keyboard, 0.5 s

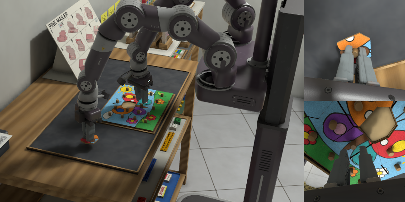R 1 983 1682, 12 98 13, -76 0 65, 20. L -185 986 1406, -1 100 0, 66 0 -75, 10. Base. Camera 1041, 2 51 86, 100 -4 0

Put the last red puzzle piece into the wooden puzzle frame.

R> d2 r5 w3 q3 L> d2 r4 w6 e3 x10
